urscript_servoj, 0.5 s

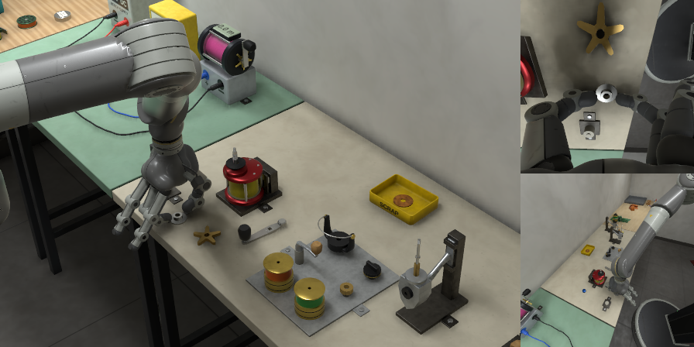R joints 54 77 50 108 107 -57 83, 535 -98 9, 0 0 -100, -94 34 0, 28, tips 0 -28 158, 30 121 160, 0 24 159, -30 123 158. Torso joints 897. Camera -539 -1030 1159, 67 45 -60, 53 -85 -4
servoj([0.9402, 1.3390, 0.8736, 1.8799, 1.8747, -0.9874, 1.4532])
rq_move(207)
set_thumb([0.000, -0.028, 0.158])
set_index([0.030, 0.121, 0.160])
set_middle([0.000, 0.024, 0.159])
set_ring([-0.030, 0.123, 0.158])
set_torso([0.897])

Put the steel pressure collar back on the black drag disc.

servoj([0.9453, 1.3495, 0.8783, 1.8779, 1.8655, -0.9948, 1.4580])
rq_move(213)
set_thumb([0.000, -0.024, 0.158])
set_index([0.030, 0.125, 0.157])
set_middle([0.000, 0.022, 0.160])
set_ring([-0.030, 0.124, 0.156])
